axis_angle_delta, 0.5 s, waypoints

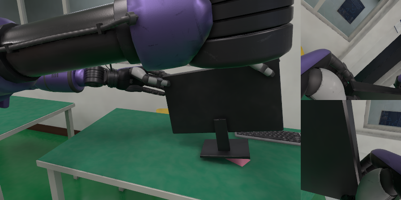R 712 -1017 1155, -5 -85 -53, 100 -6 -1, 29, tips 28 55 217, 37 110 219, 7 110 219, -22 109 212, -48 109 191. L 740 -623 1081, -8 -98 -18, -100 8 0, 29, tips 25 -54 217, 36 -109 219, 7 -109 219, -22 -110 213, -49 -109 191. Camera -140 -836 1264, 91 31 -29, 32 -95 0

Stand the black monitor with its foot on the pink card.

right position: 0.0 0.4 0.5; rotation: -0.76 -0.47 -0.45 1.2; gripper: 1.4; thumb: 0.2 3.2 -1.1; index: -0.1 -1.7 -0.5; middle: 0.0 -1.0 -0.4; ring: 0.0 -0.3 -0.1; little: 0.0 0.0 0.0
left position: -0.2 0.1 -0.2; rotation: -0.73 0.23 0.64 1.4; gripper: 1.4; thumb: 0.5 -3.2 -1.0; index: 0.0 1.6 -0.5; middle: 0.1 0.9 -0.3; ring: 0.0 0.4 -0.1; little: 0.0 0.0 0.0
